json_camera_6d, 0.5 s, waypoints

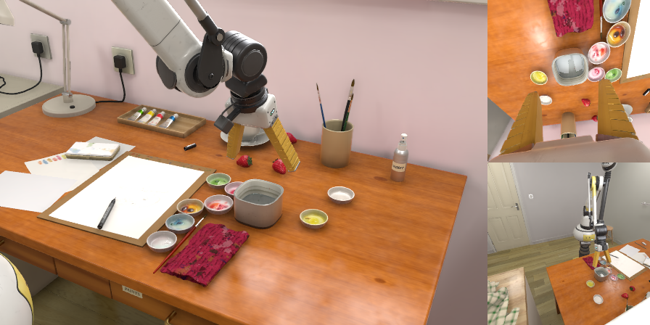R 41 -2 1052, 18 70 69, -88 -20 43, 111. Camera 635, 0 -88 -47
{"arm": {"position": [0.041, -0.002, 1.052], "rotation": [-0.436, 0.686, -0.583, -0.881, -0.195, 0.430], "gripper": 0.111}}

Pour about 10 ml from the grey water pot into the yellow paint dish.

{"arm": {"position": [0.042, 0.002, 1.058], "rotation": [-0.449, 0.692, -0.565, -0.878, -0.223, 0.424], "gripper": 0.111}}
